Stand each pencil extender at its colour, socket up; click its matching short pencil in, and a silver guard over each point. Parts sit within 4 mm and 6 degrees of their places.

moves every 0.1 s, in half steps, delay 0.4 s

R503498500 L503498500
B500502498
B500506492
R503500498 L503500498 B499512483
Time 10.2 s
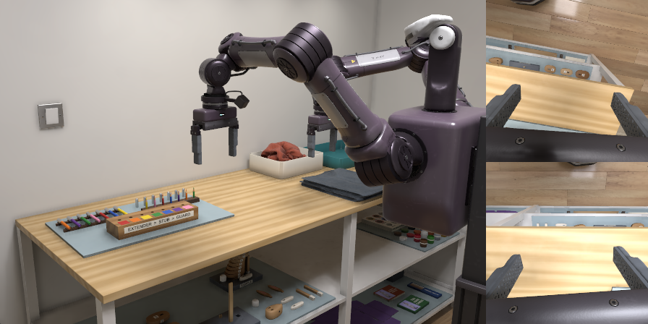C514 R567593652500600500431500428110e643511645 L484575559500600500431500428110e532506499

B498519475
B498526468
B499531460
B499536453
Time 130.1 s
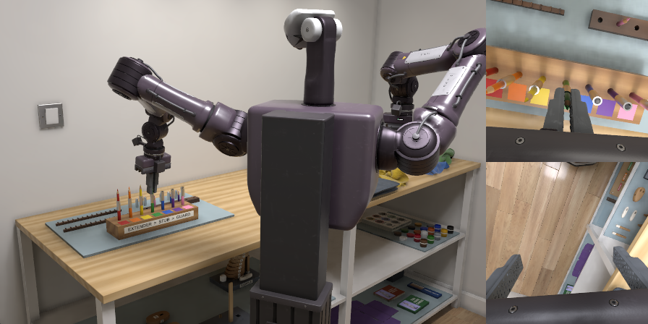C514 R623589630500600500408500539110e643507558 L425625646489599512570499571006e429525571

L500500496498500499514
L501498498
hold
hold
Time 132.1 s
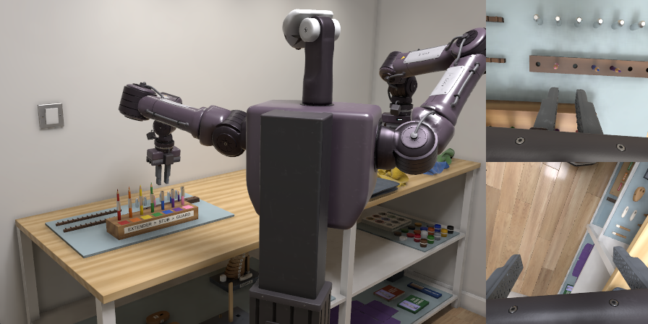C514 R623589631500600500408500539110e643507557 L430628681491599512580500559020e428548601

L504510509e508498514
L504504512503500499500e512460515
L511502513503502499500e517446518
L510502511503504499500e518458520
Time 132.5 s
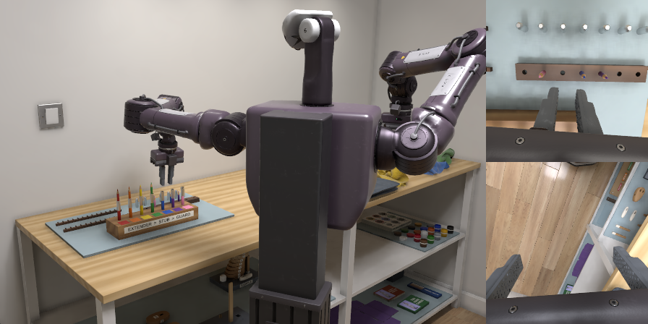C514 R623589631500600500408500539110e643508557 L432630685491599511582501558020e429555605

L510506511500504500500
L509516512500502500500
L509524512500502500500
L505518508
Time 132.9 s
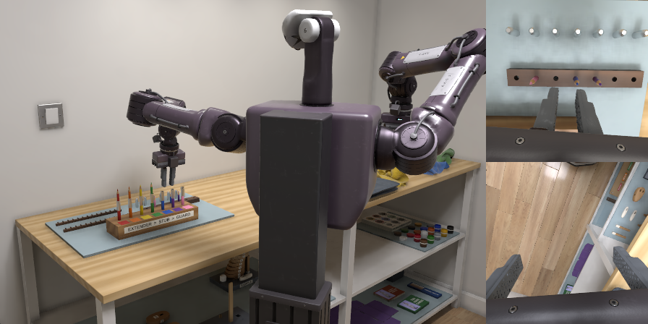C514 R623589631500600500408500539110e643507557 L433632689491599512582500557020e431547608

hold
hold
hold
hold
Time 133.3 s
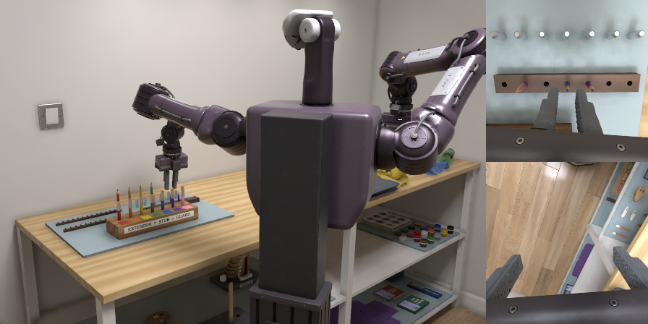C514 R623589631500600500408500539110e643507558 L434636692491599512583501556020e435544612

hold
hold
L500496496
hold
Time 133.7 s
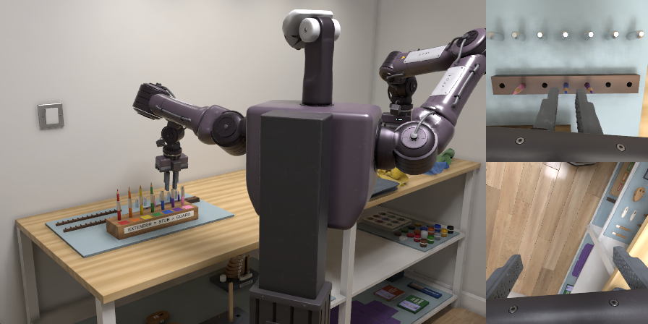C514 R623589631500600500408500539110e643507557 L434636692492599512583500556020e435544612

hold
L499510495
L499524495
L500534496
L500538496
L500534496
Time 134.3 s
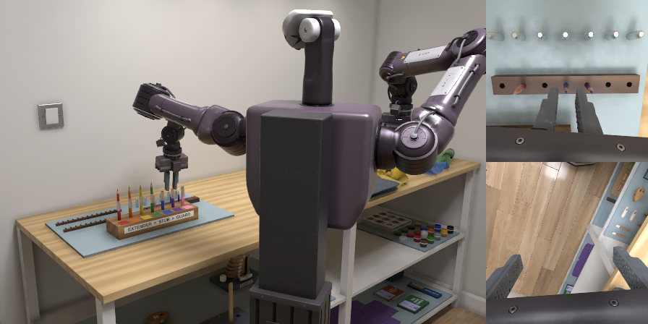C514 R623589631500600500408500539110e643507557 L434636692491599512583500556020e435545612

L500526496503502499500
L502512497
L500502496500500500500
hold
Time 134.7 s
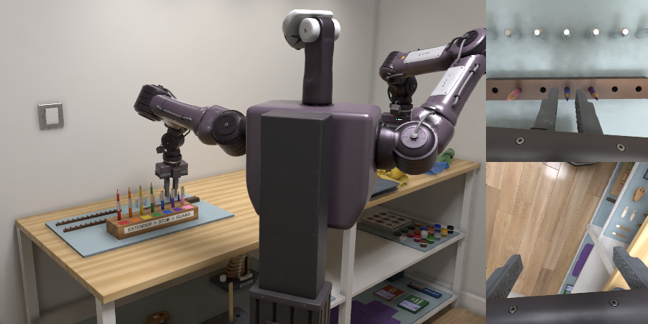C514 R623589631500600500408500539110e643507557 L434645691491599512583501556020e436546614

L502496497500500500480
hold
L500496496
hold
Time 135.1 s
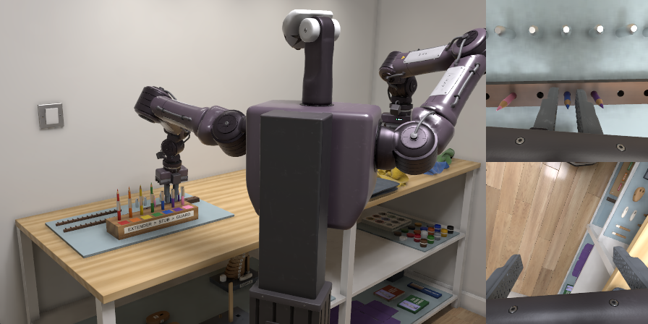C514 R623589631500600500408500539110e643507557 L434648691492599512583500555020e436547615

hold
hold
hold
hold
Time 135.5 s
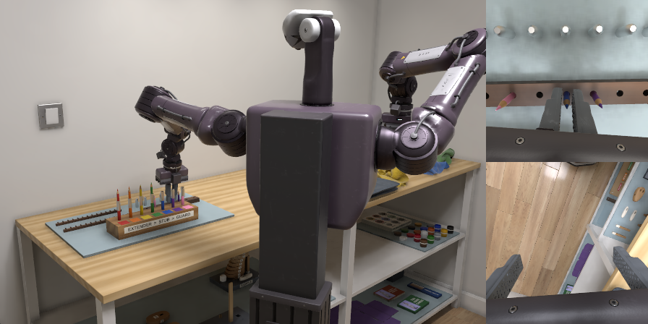C514 R623589631500600500408500539110e643507557 L434648691492599512584500555006e436547615

L500482496
L500462496
L500434488
L497416477500498500500
